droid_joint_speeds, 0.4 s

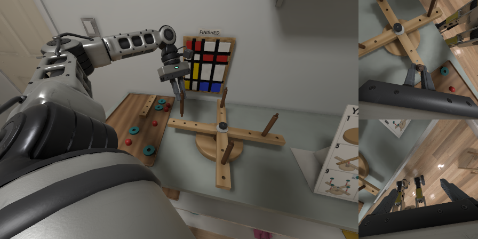R joints 115 50 -93 117 -68 97 -112, 363 -178 269, 0 0 -100, 0 -100 0, 110. L joints 122 81 -118 91 123 -92 95, 386 390 212, -5 -46 -88, -99 11 0, 15. Torso joints 394. Base. Head 49 41. Camera 95 64 475, 49 57 -66, 76 -65 0

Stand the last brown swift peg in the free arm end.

[0.00, 0.00, 0.00, 0.00, 0.00, 0.00, 0.00, 0.00, -0.01, -0.01, 0.00, 0.03, 0.00, 0.03, 0.03, 1.00, 0.000, 0.000, 0.000, 0.000, 0.00, 0.00]
